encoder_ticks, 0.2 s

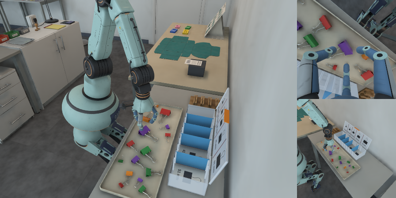R joints 37 5 131 12 36 -135, 257 -201 68, 0 0 -100, 1 100 0, 58, tips 0 -37 146, 32 19 146, -32 18 146. Torso joints 161. Base. Camera 443 -885 714, -19 79 -59, 97 23 0
2466,2103,3539,2183,2452,510,58,0,-37,146,32,19,146,-32,18,146,161,0,0,2048

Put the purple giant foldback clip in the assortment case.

2458,2144,3530,2191,2421,498,58,0,-37,146,32,19,146,-31,19,146,161,0,0,2048
